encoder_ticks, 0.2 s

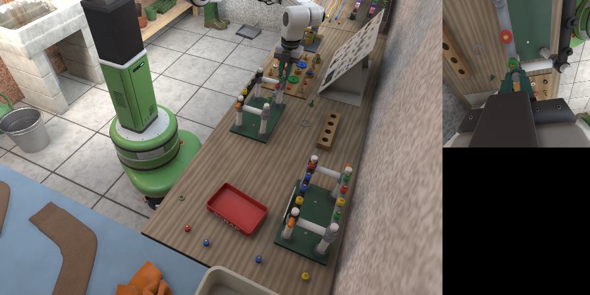R joints -68 78 92 118 -79 -94 40, 691 49 172, 0 0 -100, -100 0 0, 18. Torso joints 506. Base. Camera 895 -963 837, -29 61 -74, 90 43 1
1279,2937,3092,3394,1150,979,2500,18,506,0,0,2048

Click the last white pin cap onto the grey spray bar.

1278,2933,3096,3394,1154,981,2500,0,506,0,0,2048
